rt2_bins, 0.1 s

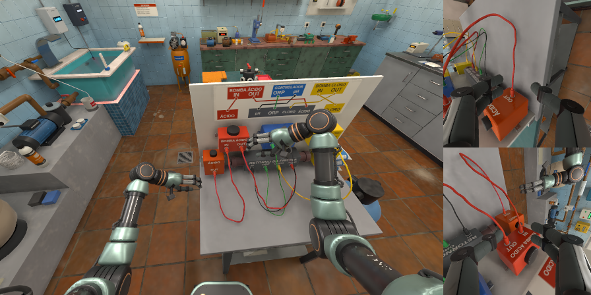R 551 -124 318, 17 70 -69, 0 70 71, 46, tips 0 -32 146, 12 31 146, -12 31 147. L 512 124 119, 17 -70 -69, 0 70 -71, 45, tips 0 32 145, 12 -31 146, -12 -31 147. Base. Head 0 46. Camera 138 1 762, 69 0 -72, 0 -100 0

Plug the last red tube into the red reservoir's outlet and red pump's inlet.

0 127 128 128 128 128 128 163 128 128 128 128 128 128 128 128 128 128 129 128 128 129 128 163 128 128 128 128 128 128 128 128 128 128 128 128 128 128
